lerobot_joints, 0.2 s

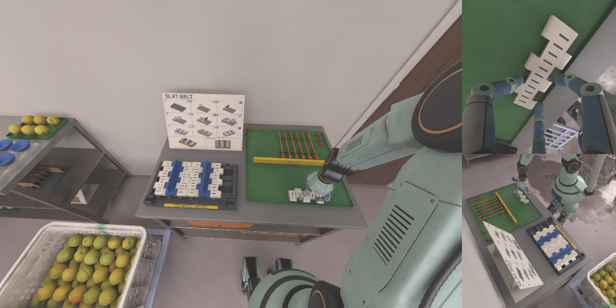R joints 19 22 128 8 22 157, 335 -121 850, 0 0 -100, -100 4 0, 60, tips 0 -38 147, 32 19 147, -33 19 146. Torso joints 258. Base. Head 2 53. Camera 47 213 1498, 61 2 -79, 4 -100 0
{"j1.pos": 18.5, "j2.pos": 21.6, "j3.pos": 127.9, "j4.pos": 7.6, "j5.pos": 22.3, "j6.pos": 156.6, "grip.pos": 42, "thumb_x.pos": 0.0, "thumb_y.pos": -37.8, "thumb_z.pos": 146.7, "index_x.pos": 32.3, "index_y.pos": 18.6, "index_z.pos": 147.1, "middle_x.pos": -33.1, "middle_y.pos": 19.2, "middle_z.pos": 146.4, "t1.pos": 257.9, "forward.pos": 0.0, "left.pos": 0.0, "turn_left.pos": 0.0, "pan.pos": 2.3, "tilt.pos": 52.6}

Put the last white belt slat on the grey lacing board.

{"j1.pos": 18.3, "j2.pos": 24.6, "j3.pos": 128.1, "j4.pos": 8.7, "j5.pos": 19.1, "j6.pos": 156.3, "grip.pos": 42, "thumb_x.pos": 0.0, "thumb_y.pos": -37.8, "thumb_z.pos": 146.7, "index_x.pos": 32.5, "index_y.pos": 18.7, "index_z.pos": 147.1, "middle_x.pos": -32.9, "middle_y.pos": 19.1, "middle_z.pos": 147.1, "t1.pos": 257.8, "forward.pos": 0.0, "left.pos": 0.0, "turn_left.pos": 0.0, "pan.pos": 2.3, "tilt.pos": 52.6}
